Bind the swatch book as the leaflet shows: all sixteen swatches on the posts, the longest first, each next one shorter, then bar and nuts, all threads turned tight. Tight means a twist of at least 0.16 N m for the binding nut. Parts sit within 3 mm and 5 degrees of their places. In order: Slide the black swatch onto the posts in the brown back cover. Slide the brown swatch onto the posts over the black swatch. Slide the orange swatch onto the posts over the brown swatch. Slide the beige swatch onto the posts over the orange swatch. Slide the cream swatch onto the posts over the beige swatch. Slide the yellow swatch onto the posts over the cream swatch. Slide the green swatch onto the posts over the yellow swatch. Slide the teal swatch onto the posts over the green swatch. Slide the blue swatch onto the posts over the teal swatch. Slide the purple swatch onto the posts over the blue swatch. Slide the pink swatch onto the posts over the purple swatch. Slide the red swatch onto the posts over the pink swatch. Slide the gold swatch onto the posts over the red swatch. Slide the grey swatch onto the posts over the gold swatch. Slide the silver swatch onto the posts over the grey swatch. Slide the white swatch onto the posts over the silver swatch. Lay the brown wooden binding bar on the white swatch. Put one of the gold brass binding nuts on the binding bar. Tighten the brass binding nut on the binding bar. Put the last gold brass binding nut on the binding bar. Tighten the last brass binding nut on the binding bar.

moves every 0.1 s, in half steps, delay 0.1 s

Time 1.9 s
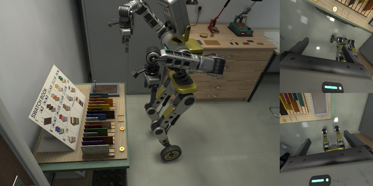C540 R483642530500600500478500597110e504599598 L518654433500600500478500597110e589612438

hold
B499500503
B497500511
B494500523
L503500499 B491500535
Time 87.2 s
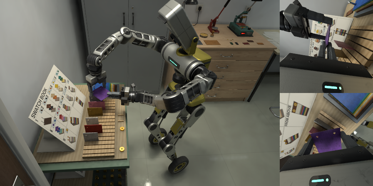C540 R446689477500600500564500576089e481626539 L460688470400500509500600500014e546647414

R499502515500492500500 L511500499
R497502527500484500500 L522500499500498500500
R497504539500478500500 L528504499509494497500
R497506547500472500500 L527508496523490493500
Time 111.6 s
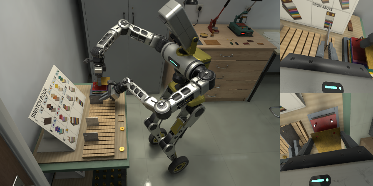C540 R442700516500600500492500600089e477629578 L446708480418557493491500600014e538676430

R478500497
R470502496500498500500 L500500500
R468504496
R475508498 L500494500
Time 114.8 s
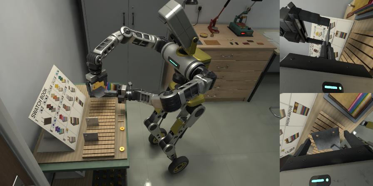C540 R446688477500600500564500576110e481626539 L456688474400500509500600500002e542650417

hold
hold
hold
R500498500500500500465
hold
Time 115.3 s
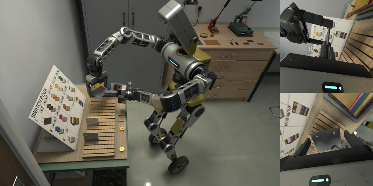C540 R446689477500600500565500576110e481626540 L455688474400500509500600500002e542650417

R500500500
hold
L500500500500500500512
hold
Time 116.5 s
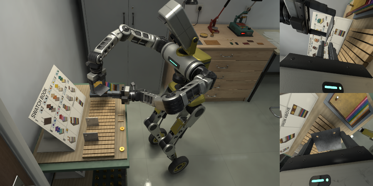C540 R445690485499600500552500586089e479625547 L461689470400502506502600507014e545650414

R496508564501462498500 L503516434547482486500e537516466
R495508566500462500500 L498518423554478484500e541516465
R494508568500462500500 L495518414559476482500e542510468
R495510566500462500500 L492520409561476480500
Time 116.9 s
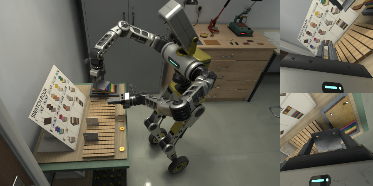C540 R444692499500600499526501597089e477625560 L462693455401513494509590543014e553653407

R494514561502464501500 L493522407564474479500
R494518555502468501500 L494522405566474478500
R497520547501474498500e503506537 L494520405565474477500e541488478
R497522539501480498500 L493520407562474479500e534482482
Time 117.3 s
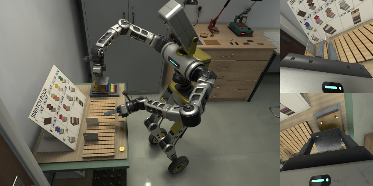C540 R443695512500600500500500600089e477626573 L460697435407533487509557581014e563654400

R497518527500486500500e500502513 L495518414559476482500e527482488
R498518512e499510510 L494518422554478482500e520478492
R499512502500498500500 L493518432547482484500e507474498
R500508500 L487518443540484488500e497476503
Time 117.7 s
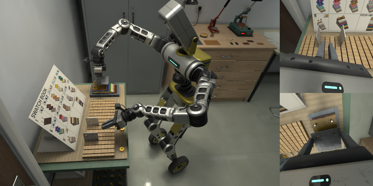C540 R442699516500600500492500600089e477628577 L459701417415551489498517598014e569650397

R501502498 L482520458528488491500e485488508
L479518476515494494500e475498511
L478518490e477500511
L478518497e477508511
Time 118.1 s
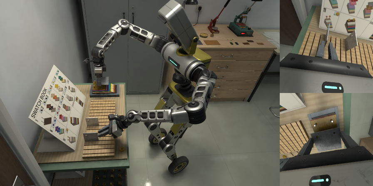C540 R442700516500600500491500600089e477628577 L455705409418557493492500600014e567647399

L479516499
L483512501
L488508498
hold
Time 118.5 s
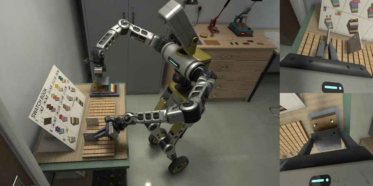C540 R442700516500600500491500600089e477628577 L451708409418557493492500600014e562649401

hold
hold
R489500501 L500500500500500500486
R477500499
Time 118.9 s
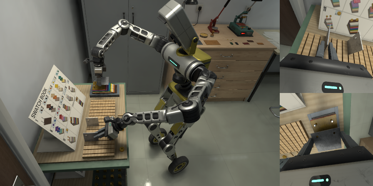C540 R442700516500600500491500600089e477628577 L451708409418557493492500600014e561649401

R470502496
R467506497 L500500500
R475508498500502500500 L500496500
R485510499 L500488500
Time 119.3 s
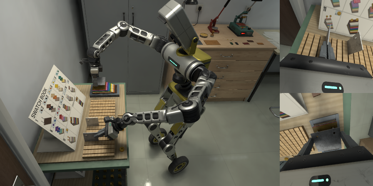C540 R436701516500600500492500600089e476630574 L451708409418557493492500600002e561649401

R494512500 L502468501
R498512499 L506448500
R500514500 L512434502
R502514501 L518428502e522446497
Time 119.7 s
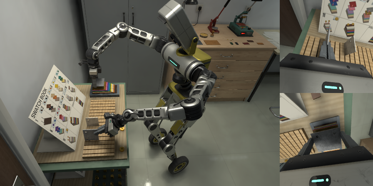C540 R434703515500600500492500600089e475632573 L451700409418557493492500600002e563645401

R502516501 L522428505e528446497
R500518500 L524432510496502501500e528456497
R500518500 L522448528484506505500
R500514500500500500521 L519466544472512509500
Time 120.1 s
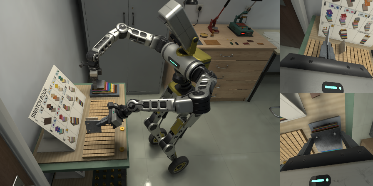C540 R435707515500600500492500600089e475633573 L456685411418556492493503600002e568634400

L511484563460516512500
L505500573453518516500
L499510586446522518500
R500496500 L495510591441524520500e457526515
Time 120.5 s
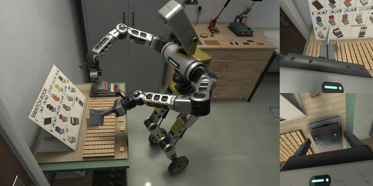C540 R435708516500600500492500600110e475634572 L459683425412545487503534594002e569636399

R500472500 L493510597436526521500e445522526
R501446498 L492512599434528522500e441520533
R504422482500510500500 L492510599434528522500e439518539
R511410461500522500500 L493510597436526521500e439512545
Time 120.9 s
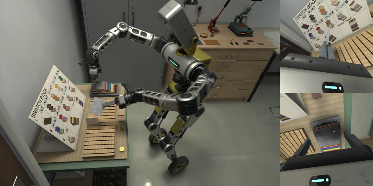C540 R435700515500600500493500600110e475632573 L457685446404524488511575566002e558641404

R518414439500534500500 L493512590439526520500e445510545
R523434425500544500500 L494510582443524519500e451508545
R525462413500550500500 L492508573447522518500e459510541
R527488408500554500500 L494508563455518515500e472520528
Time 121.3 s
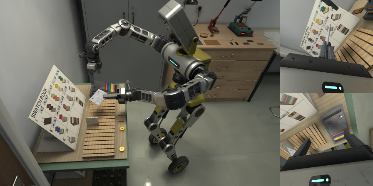C540 R439684501500600500521500598110e477624564 L455687465400507500506597525002e546643414

R524504409500552500500 L496506549465514511500e480518521
R522508415500548500500 L497504533476510509500
R520516429500542500500 L498502518488506504500
R516524446500532500500
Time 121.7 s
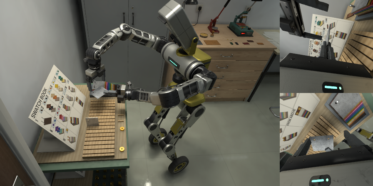C540 R444684482500600500556500583110e480624546 L454688474400500509500600501002e541646419

R510524472500518500500
R503520491
R500512500
R499504502
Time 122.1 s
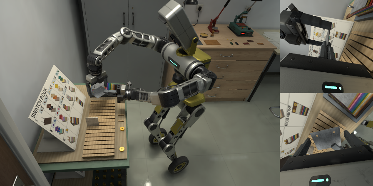C540 R446689477500600501565499576110e481627539 L454688475400500509500600500002e540646420

hold
hold
R500500500499500502465
hold
hold
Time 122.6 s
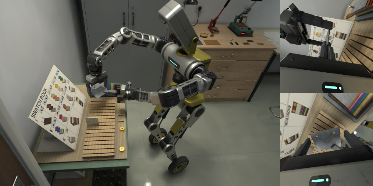C540 R446689477500600500565500576101e481627540 L454688475400500509500600500002e540646420

hold
L500500500500498500512
hold
L500500500
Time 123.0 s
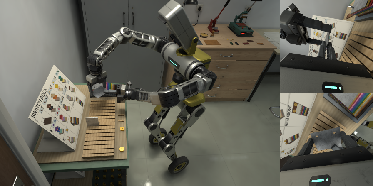C540 R446689477499600500565500576089e481626540 L454688475400500509500600500014e540646420

hold
R499500502500498500500 L502500501
R498500512500492500500 L511500499
R497502527500484500500e494490525 L520500496
R497504539498478499500e490488541 L527504488509496497500
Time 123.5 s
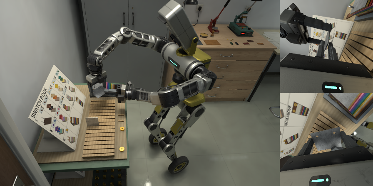C540 R446689478500600500563500578089e480626541 L455688475400500508500600500014e540646420

R496506549501472498500e490492547 L527508477523492493500
R494508557501468498500e492494556 L518512466538486487500
R494508561500466500500 L504516455550480483500
R495508566500462500500 L495520446559476480500
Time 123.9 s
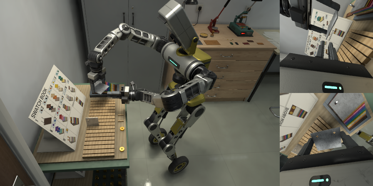C540 R445691488500600500546500589089e478624551 L460690470400504503505598517014e544648415

R494508568500462500500 L491522440566472478500e526520473
R495510566500462500500 L490524435571470477500e527516475
R496512564500464500500 L488524435573470476500e529516476
R495516559503466499500 L488524435575470477500e532512475
